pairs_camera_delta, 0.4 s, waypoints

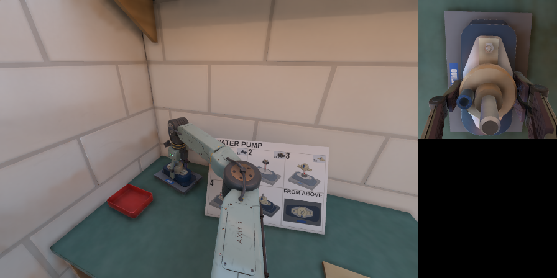R -149 156 790, -10 85 52, 57 -38 73, 70. Base. Camera 543, 0 -90 -44

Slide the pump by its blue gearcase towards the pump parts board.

position x=+6 y=+12 z=-30 rotation rx=-1.0 ry=-4.5 rz=-2.8 grip=-10 | base forward=+0 left=+0 turn_left=+0.0
